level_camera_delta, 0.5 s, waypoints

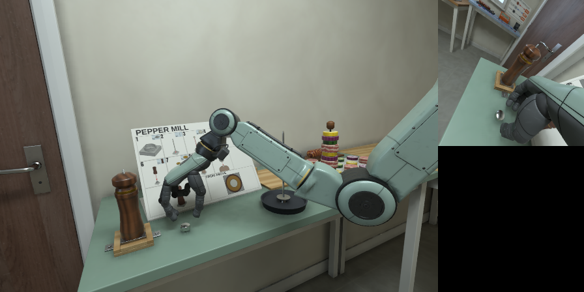R -109 277 531, 0 100 0, -100 0 0, 39, tips 20 27 149, 31 85 150, 8 85 150, -13 49 80. Base. Camera 325, -1 19 98, 100 6 0

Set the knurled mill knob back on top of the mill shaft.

R500526486500501500501t500500500i500500500m499500500r500500500 B500500500
